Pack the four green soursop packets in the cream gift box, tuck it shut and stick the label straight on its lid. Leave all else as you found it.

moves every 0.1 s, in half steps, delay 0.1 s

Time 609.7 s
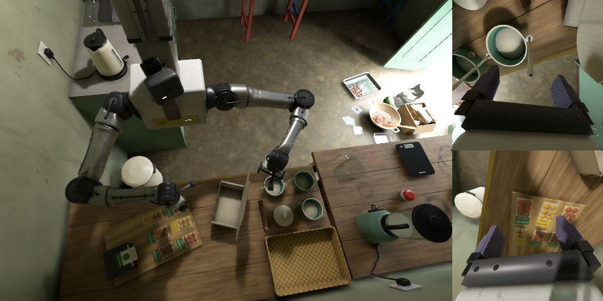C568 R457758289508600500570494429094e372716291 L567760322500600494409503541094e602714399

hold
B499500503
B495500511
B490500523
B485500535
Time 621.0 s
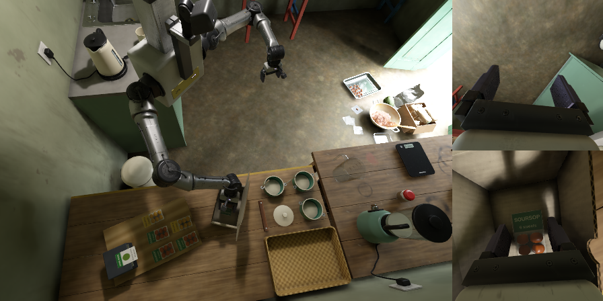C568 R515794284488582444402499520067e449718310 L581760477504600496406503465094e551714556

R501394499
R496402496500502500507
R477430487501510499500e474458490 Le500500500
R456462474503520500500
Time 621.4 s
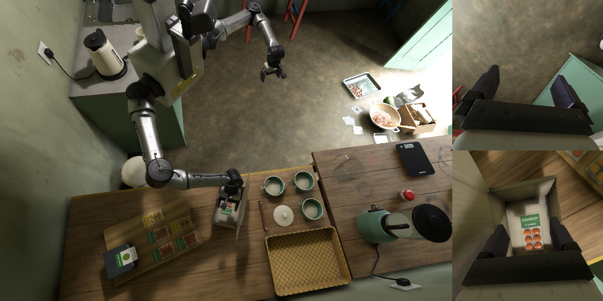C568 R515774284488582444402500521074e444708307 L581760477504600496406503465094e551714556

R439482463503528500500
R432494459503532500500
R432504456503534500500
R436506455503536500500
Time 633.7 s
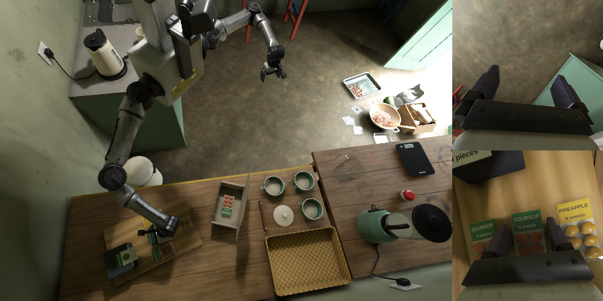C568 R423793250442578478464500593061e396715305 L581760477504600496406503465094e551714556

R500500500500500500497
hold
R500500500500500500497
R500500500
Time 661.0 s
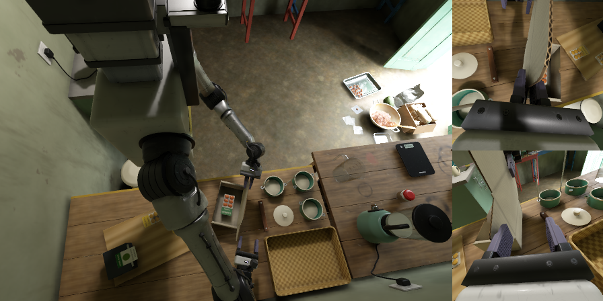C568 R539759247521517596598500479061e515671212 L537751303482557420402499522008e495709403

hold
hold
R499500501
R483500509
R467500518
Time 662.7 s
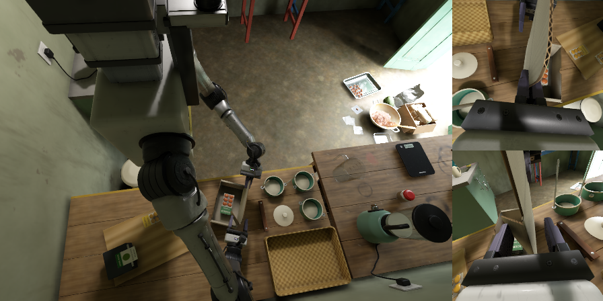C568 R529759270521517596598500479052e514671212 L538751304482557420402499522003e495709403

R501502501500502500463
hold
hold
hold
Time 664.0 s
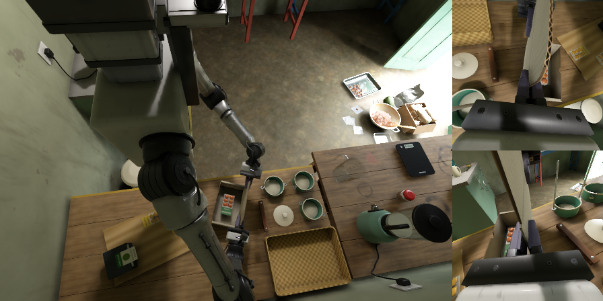C568 R530760271520517596598500480007e515671212 L538751303482557420402500522003e495709402

hold
hold
hold
L504486520
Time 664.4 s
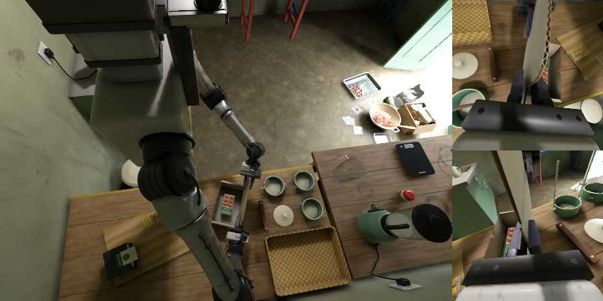C568 R530760271520517596598500479007e515671212 L537751303482557420402500522018e495709402

L514460553
L533462571500500500491
L555490564500500500500
L554530544500500500482
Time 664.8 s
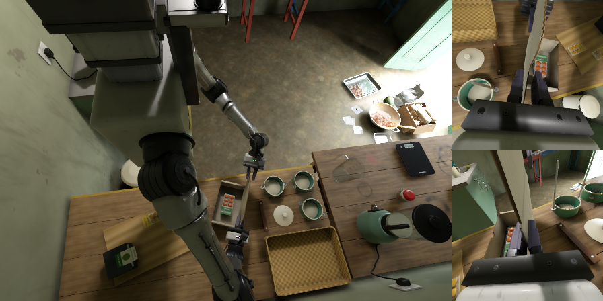C568 R530760271521517596598500479007e515671212 L542745314482557420402500521018e496708411

L531570526e505502480
L498578514
L472554510
L462524512
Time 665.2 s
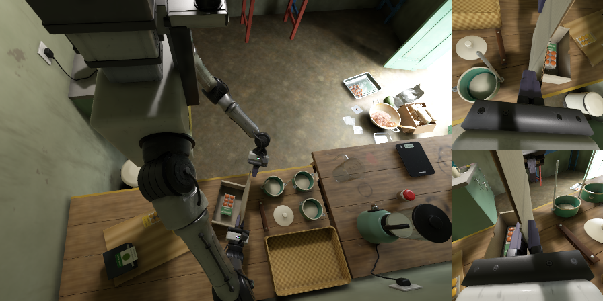C568 R530760271521517596598500479007e515671212 L547758320482557420402500522000e497707409

L455510510
L452504505
L449504497
L453502489
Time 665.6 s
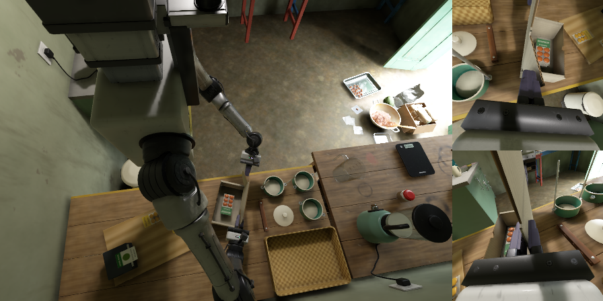C568 R530760271519517597598500480007e515671212 L538760321483557420402500521000e491709413

L455500481
L459500471
L464500462
R499500499498504493500 L472504469498500493500
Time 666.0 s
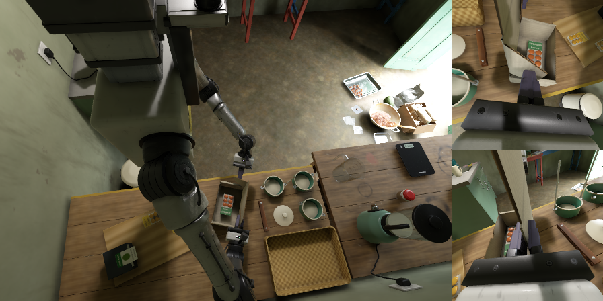C568 R529760271519517597598500481007e515671212 L529760317483558420402500521000e486711413

R487500499493504478500 L474510487496500478500
R478502504492504468500 L475516501493500466500
R475504507491502465500 L479520505491500465500
R478506507493502464500 L482522502491500465500e459506506
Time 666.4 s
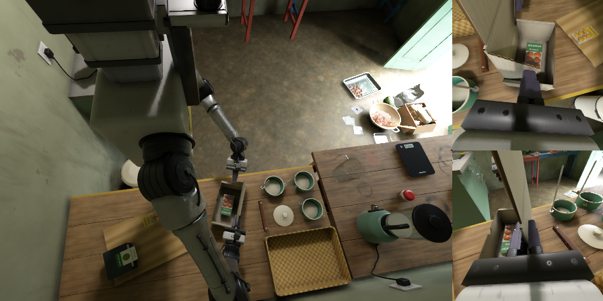C568 R526760271523517596596482480007e512672211 L523763314493557418404518521000e480712414

R478508507493502464500 L483522504493500464500e461504505
R478510507493500464500 L483524504493500464500e468502506
R478512507493500464500 L487524502491500465500e475502504
R480514507493500464500 L487526502491500465500
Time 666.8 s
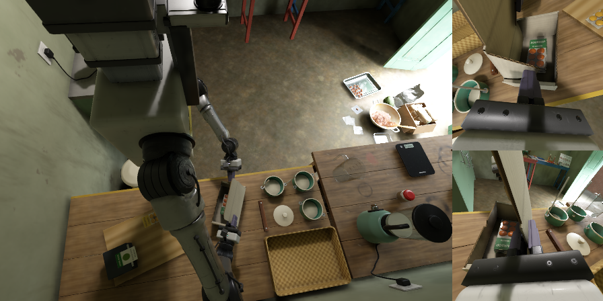C568 R522762272528516595587455481007e507674210 L520768315508552415413545519000e472713415

R480514507493500464500 L487526502491500465500
R482514505493500466500 L494506516495500476518
R485514505494500471500e491520513 L504468537501500499500
R487514505496500472500 L506436541505500518540
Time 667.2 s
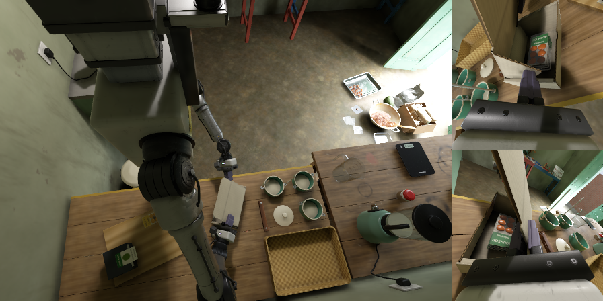C568 R517765273532514594573433485007e503678211 L518770317517545412423562516000e468713416

R487514505496500472500 L502424524506500529540
R489510500498500479500 L493422505507502536540
R494504500 L491422498507500536540
R500502500500500497500 L493426490508500532540
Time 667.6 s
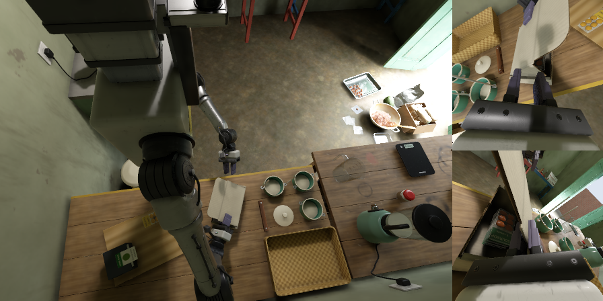C568 R515767274534511593561422487007e501682214 L518754322506552415411542520030e468711425

R500500500 L487436472507500528540
L485454443504500520540
L481476414502500510500
L485492421
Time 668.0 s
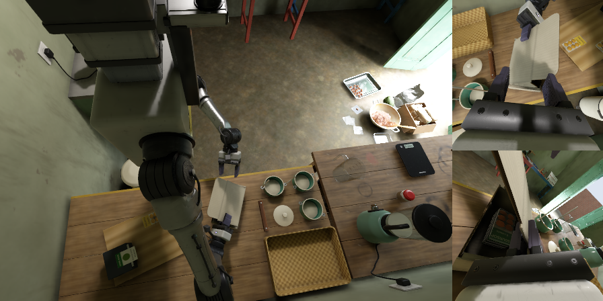C568 R515767274535512593560421487007e501682214 L515742313496556417405525521066e469712420

L493498461
L498500493
hold
hold
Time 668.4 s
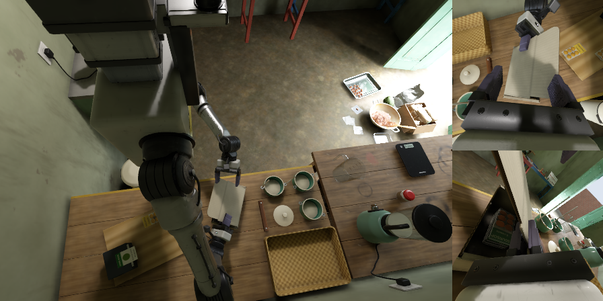C568 R515767274534512593561421487007e501682214 L513741305496556417405524521084e470714412

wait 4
L500500503
hold
hold
hold
L487514502499502501500
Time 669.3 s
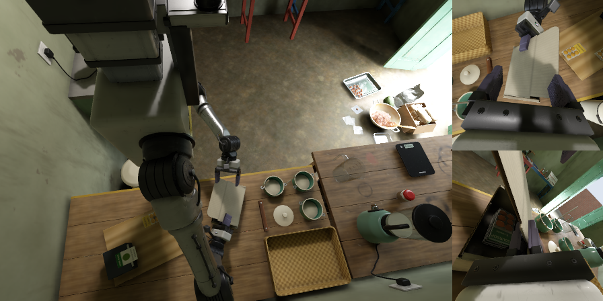C568 R515767274534512593561421488007e501682214 L513741306496556417405524521084e470714412

L476528505499504501500e483502504
L475536507
L480538507
L486544503
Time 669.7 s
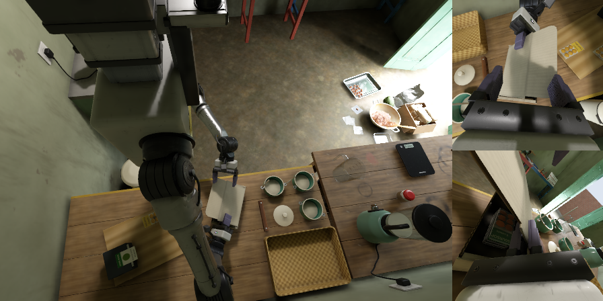C568 R515767274534512593560421488007e501682214 L510746306495555417405524522083e467714412

L492546503
L499544501
L506544500501502499495
L513544498
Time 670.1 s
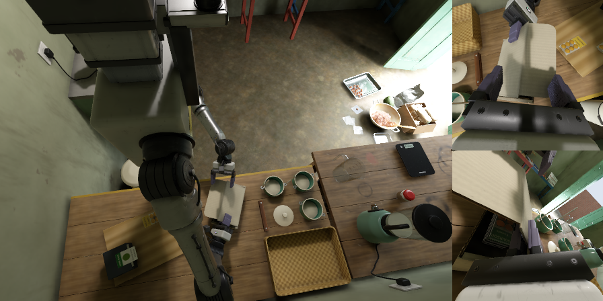C568 R515768274534512593560421488007e501682214 L508755307494555417405523522084e467714412

L517540496501500499486
L513528498500500494500
L507514498498500490486
L506508500498500487500
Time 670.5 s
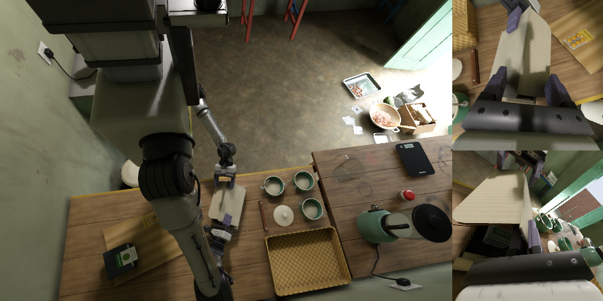C568 R515767274535512593560421488007e501682214 L510762306494555417406525523070e470714410

L503508500498500485488
L507508498498500482500
L506508500498500482490
L508506500498500482490
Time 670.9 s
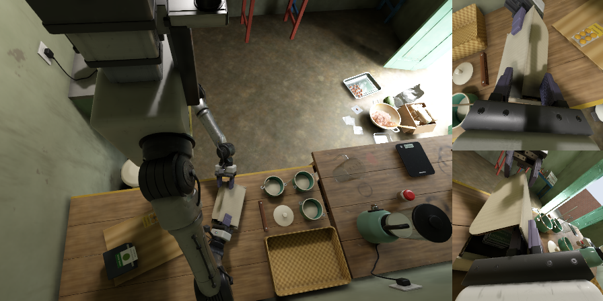C568 R515768274535512593560421488007e501682214 L512763306501553415409536522051e469714411

L506506500498500485500
L506506500500500492497
L504504501500500497500
L503504500
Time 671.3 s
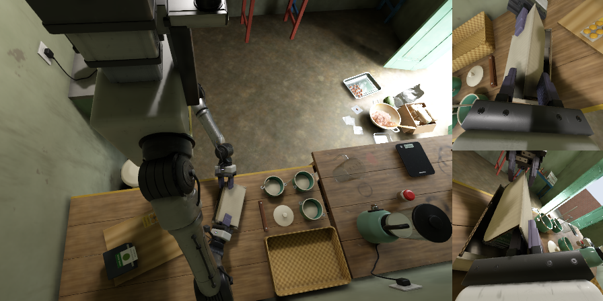C568 R515768274535512593560421488007e501682214 L513763305507551414414547521040e469714411

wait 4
R500500500500500500500 L500500500500500500500
hold
hold
hold
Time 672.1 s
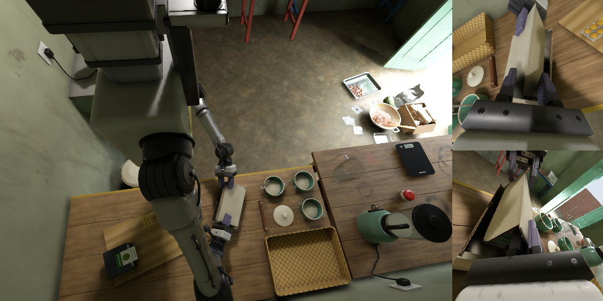C568 R515768274535512593560421488007e501682214 L513763306507550414414547521039e469714411

hold
R497504500500500489500 L497510500500500494500
R494510500499498477500 L492520500498500487497
R492514503497498473500 L490524502497500489500
R492514503496498475511 L492522503498500493510
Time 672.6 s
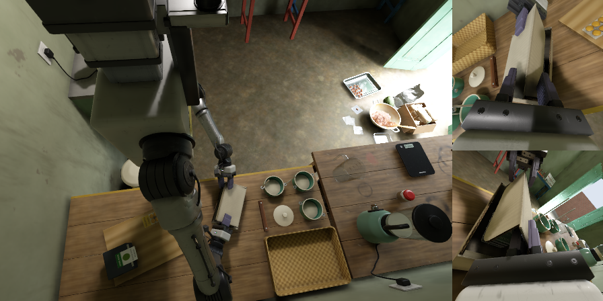C568 R515769274536510593554416489007e500684215 L513765306509549414416551520040e469714411

R494508500498498485500 L493516502501500499508
L492510503503500506517
R500500497501500499500 L492506503503500511500
L493504502503500514500
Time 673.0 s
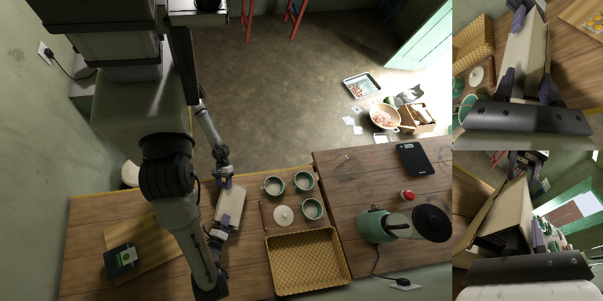C568 R513771274536508593543410491018e498686217 L511768306510549413417553520049e469714412

L493504502
R498498496
R493498478
R488500457
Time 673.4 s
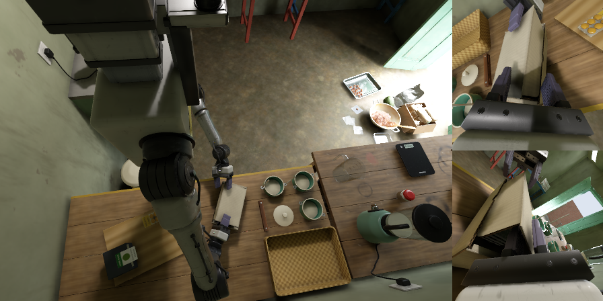C568 R513771274536508593543410491018e498686217 L510768306507551414414547521057e468714411

R486500447
R488500445 L499502501500500503500
R488500445 L496502502503500514500
R485500445 L493502502507500525500
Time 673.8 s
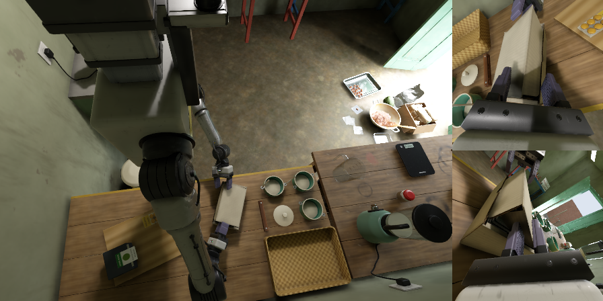C568 R511771263536508593543410491018e496685215 L510768306507550414414547521057e468714411

R485500445 L493502502508500532500
R486500450 L493508502508500532500
R493500469 L493514502508500532500
L493518502508500532500
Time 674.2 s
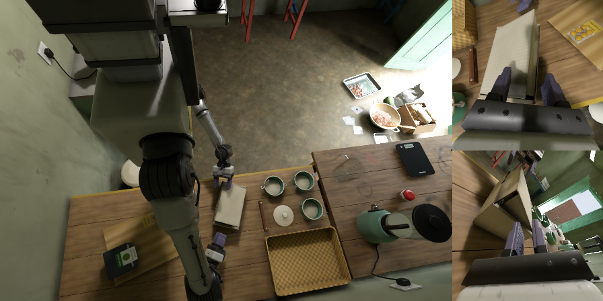C568 R508771252536508593543410491018e493685214 L509768306497555416407530522056e470714410

L496520502507500531500
L497524500507500528500
L499526501505500518500
L499524501503500508500
